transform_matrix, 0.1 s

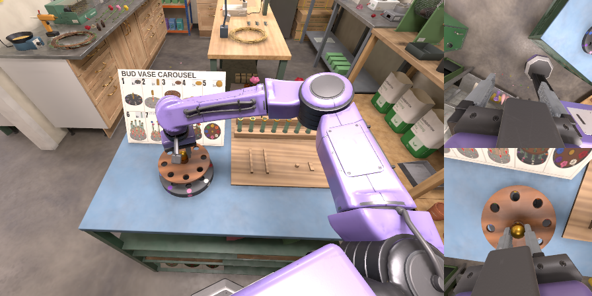R 549 -62 123, 17 -1 -99, -10 -100 0, 29. L 374 453 443, 0 0 -100, 0 -100 0, 94. Base. Head -23 50. Camera 122 -29 636, 60 -25 -76, -38 -92 0
right matrix: 0.981 -0.097 0.165 0.549 -0.096 -0.995 -0.012 -0.062 0.166 -0.004 -0.986 0.123; gripper: 0.029
left matrix: 1.000 0.000 0.001 0.374 0.000 -1.000 0.001 0.453 0.001 -0.001 -1.000 0.443; gripper: 0.094
base: 0.000 0.000 0.000
head: -0.393 0.867

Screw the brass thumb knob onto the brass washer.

right matrix: 0.935 -0.318 0.158 0.549 -0.315 -0.948 -0.050 -0.062 0.166 -0.003 -0.986 0.124; gripper: 0.000
